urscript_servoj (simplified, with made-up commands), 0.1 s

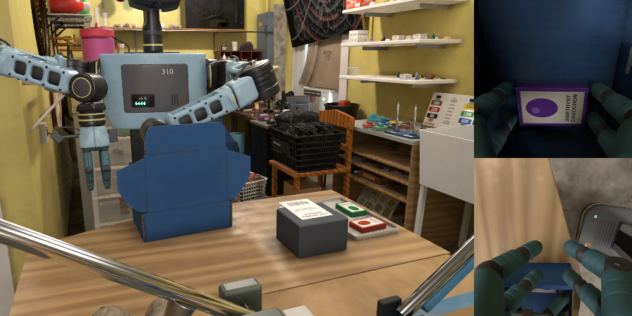R joints 116 48 -119 123 -84 71 62, 407 -158 1006, 8 2 -100, -99 -15 -8, 21, tips 19 -19 131, 19 19 131, -19 19 132, -19 -19 131. L joints 92 10 -112 91 -88 69 90, 425 -16 899, 0 0 -100, 98 18 0, 80, tips 19 48 131, 19 -48 131, -19 -49 131, -19 48 131. Torso joints 744. Base. Camera 1383 -45 1290, -95 22 -24, 23 97 -1
right: servoj([2.0286, 0.8438, -2.0784, 2.1525, -1.4734, 1.2389, 1.0760])
right: rq_move(206)
right: set_thumb([0.019, -0.019, 0.131])
right: set_index([0.019, 0.019, 0.131])
right: set_middle([-0.019, 0.019, 0.132])
right: set_ring([-0.019, -0.019, 0.131])
left: servoj([1.6039, 0.1735, -1.9514, 1.5826, -1.5441, 1.1986, 1.5760])
left: rq_move(72)
left: set_thumb([0.019, 0.048, 0.131])
left: set_index([0.019, -0.048, 0.131])
left: set_middle([-0.019, -0.049, 0.131])
left: set_ring([-0.019, 0.048, 0.131])
set_torso([0.744])
set_base([0.000, 0.000, 0.0000])

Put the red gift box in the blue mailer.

right: rq_move(207)
right: set_index([0.019, 0.018, 0.131])
right: set_middle([-0.019, 0.019, 0.131])
right: set_ring([-0.019, -0.018, 0.131])
left: servoj([1.6215, 0.1807, -1.9393, 1.5993, -1.5320, 1.2135, 1.5804])
left: rq_move(71)
left: set_index([0.019, -0.049, 0.131])
